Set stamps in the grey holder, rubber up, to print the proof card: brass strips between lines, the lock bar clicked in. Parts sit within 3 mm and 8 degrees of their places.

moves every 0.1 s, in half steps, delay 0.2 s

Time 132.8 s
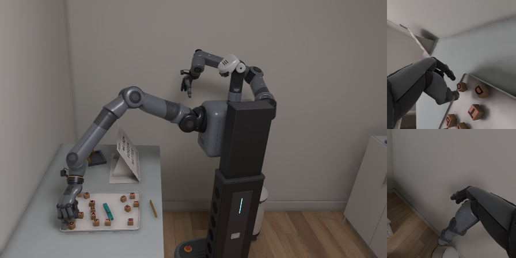C525 R502658712500600499468501595096t517487622i529606623m506607625r482607621e597623708 L395730504526596486531505595016t516476624i526431625m506456575r487460566e441625576

L502510500i499505500
Lt500496500i499506500
Lt500496500
L500500500t501500500i500502500
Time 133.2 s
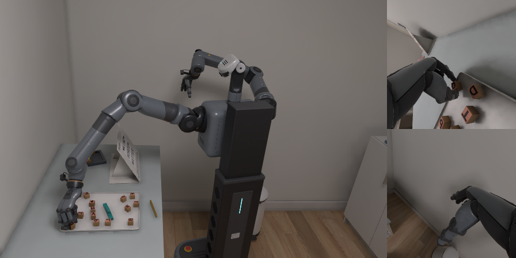C525 R502658712500600499468501595096t517487622i529606623m506607625r482607621e597623708 L395733503526596486531505595009t516472624i525436625m506456575r487460566e440627576

Lt501496499i500505498m500500499r500500499
Lt501492498i499508497m500500497r500500497
Lt501489497i499510496
L500498500i499509497m500500497r500500497
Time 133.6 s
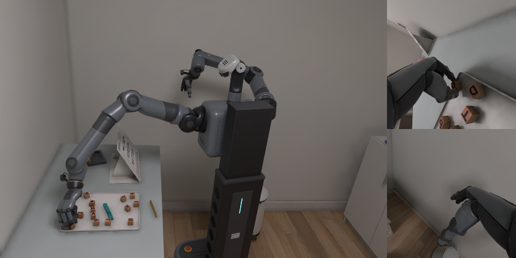C525 R502658712500600499468501595096t517487622i529606623m506607625r482607621e597623708 L395733503526596486531506595008t517472624i525437625m506456574r487460566e440627576

L500488500t502489497i499509497m500500497r500500497
L500476500m500500497
L502456502500498500500m500500497r500500497
L501440510500494502500
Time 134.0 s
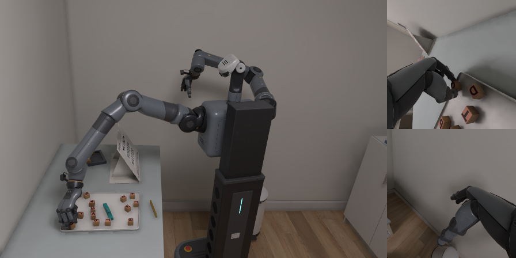C525 R502658712500600499468501595096t517487622i529606623m506607625r482607621e597623708 L395731503526596486531506595007t516470623i525438624m506456570r487460562e441625576

L496444534499482506500i499510497m500500497r500500497
L494458564497466510500
L488476597494450513500
L483492621496436516500m500500497r500499499
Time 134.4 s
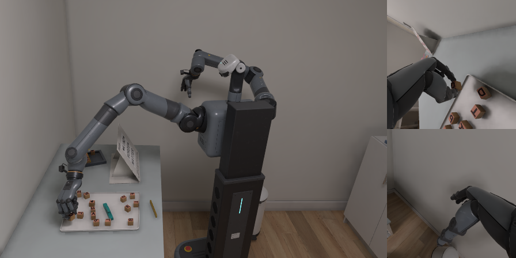C525 R502658712500600499468501595096t517487622i529606623m506607625r482607621e597623708 L395720510523597488518508598007t516470623i525438625m506456566r487460558e444617579

L484500631496430516500
L486502633498426514500
L486502633500426514500m500499499r500499499
L485502635502426512500
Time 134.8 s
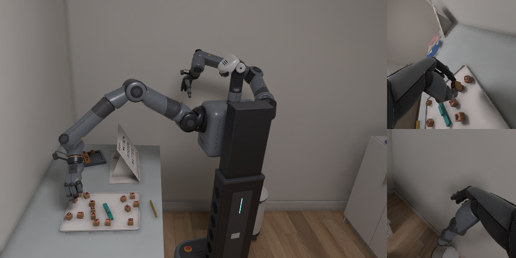C525 R502658713500600499468501595096t517487622i529606623m506607625r482607621e597623708 L391719534516598494475510596007t516470623i525438625m506456564r487459558e443617582

L485502635505426511500
L485502635505426509500
L485502635507426509500
L486502633509426507500
